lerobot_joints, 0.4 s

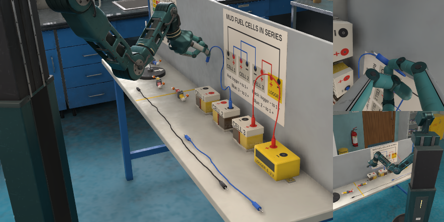R joints -66 32 95 -2 -107 47, 389 493 226, 73 40 -55, 60 1 80, 13, tips 0 28 103, 7 4 149, -7 4 149. Torso joints 697. Base. Camera 603 -1206 743, -20 89 -40, 98 19 -7
{"j1.pos": -65.6, "j2.pos": 31.9, "j3.pos": 95.0, "j4.pos": -2.3, "j5.pos": -106.7, "j6.pos": 46.7, "grip.pos": 9, "thumb_x.pos": 0.0, "thumb_y.pos": 28.4, "thumb_z.pos": 103.3, "index_x.pos": 7.0, "index_y.pos": 4.0, "index_z.pos": 149.0, "middle_x.pos": -6.7, "middle_y.pos": 3.9, "middle_z.pos": 149.0, "t1.pos": 697.0, "forward.pos": 0.0, "left.pos": 0.0, "turn_left.pos": 0.0}

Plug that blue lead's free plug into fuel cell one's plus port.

{"j1.pos": -66.5, "j2.pos": 19.3, "j3.pos": 94.1, "j4.pos": -14.9, "j5.pos": -91.7, "j6.pos": 34.2, "grip.pos": 8, "thumb_x.pos": 0.0, "thumb_y.pos": 28.3, "thumb_z.pos": 103.4, "index_x.pos": -5.6, "index_y.pos": -2.7, "index_z.pos": 140.2, "middle_x.pos": 6.0, "middle_y.pos": -3.0, "middle_z.pos": 140.2, "t1.pos": 697.1, "forward.pos": 0.0, "left.pos": 0.0, "turn_left.pos": 0.0}
